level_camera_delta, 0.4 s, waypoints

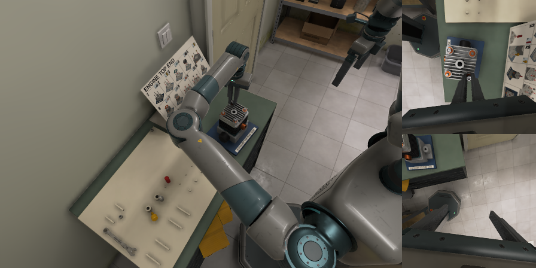R 525 661 649, 0 100 0, 79 0 62, 128. L 92 798 649, 0 100 0, -92 0 39, 12. Base. Camera 988, -6 86 52, 100 6 0

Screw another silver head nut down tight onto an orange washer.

R500500499 L500500500500450500510 B500500500
